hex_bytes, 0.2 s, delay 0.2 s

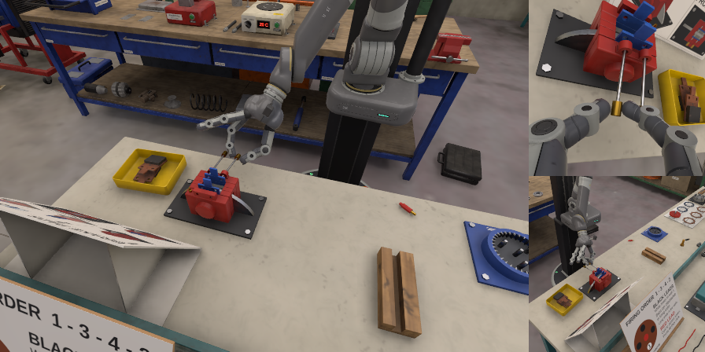R -71 513 586, -52 68 -51, -85 -45 26, 13, tips 0 -20 175, 30 125 157, 0 16 178, -30 124 157. Base. Camera 610, 0 72 70, 100 0 0

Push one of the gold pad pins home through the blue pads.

800800800800800800FFF8008197DB8007E68148007A87CE8007E981C800800800
